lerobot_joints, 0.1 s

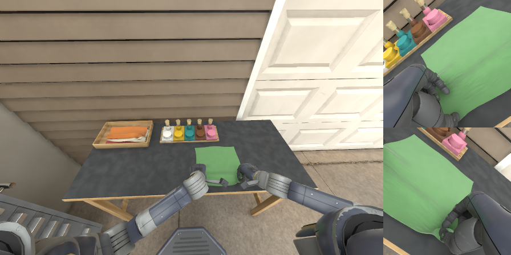R joints 87 73 -134 113 16 -32 66, 374 -263 14, 0 9 -100, 100 10 0, 0, tips 16 41 122, 16 56 124, 7 45 63, -10 43 56, -22 42 51. L joints 3 13 -62 97 -15 -78 57, 380 -69 15, -2 -9 -100, -99 10 1, 22, tips 15 -20 125, 15 -71 125, 6 -43 74, -10 -40 66, -21 -39 59. Torso joints 609. Base. Camera 111 -4 672, 70 -3 -72, -4 -100 0
{"right_j1.pos": 87.2, "right_j2.pos": 73.2, "right_j3.pos": -134.0, "right_j4.pos": 113.5, "right_j5.pos": 16.4, "right_j6.pos": -32.2, "right_j7.pos": 65.5, "right_grip.pos": 0, "right_thumb_x.pos": 16.1, "right_thumb_y.pos": 40.6, "right_thumb_z.pos": 121.7, "right_index_x.pos": 16.2, "right_index_y.pos": 56.2, "right_index_z.pos": 123.9, "right_middle_x.pos": 6.7, "right_middle_y.pos": 44.7, "right_middle_z.pos": 62.8, "right_ring_x.pos": -9.7, "right_ring_y.pos": 42.9, "right_ring_z.pos": 55.9, "right_little_x.pos": -21.9, "right_little_y.pos": 41.9, "right_little_z.pos": 51.1, "left_j1.pos": 3.1, "left_j2.pos": 13.1, "left_j3.pos": -62.3, "left_j4.pos": 97.0, "left_j5.pos": -15.2, "left_j6.pos": -78.1, "left_j7.pos": 56.6, "left_grip.pos": 23, "left_thumb_x.pos": 14.7, "left_thumb_y.pos": -20.2, "left_thumb_z.pos": 124.8, "left_index_x.pos": 14.7, "left_index_y.pos": -71.2, "left_index_z.pos": 125.0, "left_middle_x.pos": 6.5, "left_middle_y.pos": -43.5, "left_middle_z.pos": 74.4, "left_ring_x.pos": -9.9, "left_ring_y.pos": -40.2, "left_ring_z.pos": 65.8, "left_little_x.pos": -21.5, "left_little_y.pos": -38.7, "left_little_z.pos": 59.4, "t1.pos": 609.3, "forward.pos": 0.0, "left.pos": 0.0, "turn_left.pos": 0.0}

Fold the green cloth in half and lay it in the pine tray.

{"right_j1.pos": 87.1, "right_j2.pos": 73.1, "right_j3.pos": -134.1, "right_j4.pos": 113.1, "right_j5.pos": 16.4, "right_j6.pos": -32.2, "right_j7.pos": 65.5, "right_grip.pos": 0, "right_thumb_x.pos": 17.0, "right_thumb_y.pos": 53.8, "right_thumb_z.pos": 116.5, "right_index_x.pos": 18.7, "right_index_y.pos": 40.7, "right_index_z.pos": 117.7, "right_middle_x.pos": 6.7, "right_middle_y.pos": 44.8, "right_middle_z.pos": 62.8, "right_ring_x.pos": -9.8, "right_ring_y.pos": 43.1, "right_ring_z.pos": 55.7, "right_little_x.pos": -21.3, "right_little_y.pos": 41.2, "right_little_z.pos": 51.3, "left_j1.pos": 3.1, "left_j2.pos": 13.0, "left_j3.pos": -62.3, "left_j4.pos": 96.0, "left_j5.pos": -14.8, "left_j6.pos": -77.7, "left_j7.pos": 56.7, "left_grip.pos": 5, "left_thumb_x.pos": 15.7, "left_thumb_y.pos": -36.3, "left_thumb_z.pos": 121.8, "left_index_x.pos": 16.2, "left_index_y.pos": -59.2, "left_index_z.pos": 123.0, "left_middle_x.pos": 6.5, "left_middle_y.pos": -43.5, "left_middle_z.pos": 72.4, "left_ring_x.pos": -9.9, "left_ring_y.pos": -40.2, "left_ring_z.pos": 63.8, "left_little_x.pos": -21.0, "left_little_y.pos": -38.7, "left_little_z.pos": 57.4, "t1.pos": 608.6, "forward.pos": 0.1, "left.pos": 0.3, "turn_left.pos": 0.0}
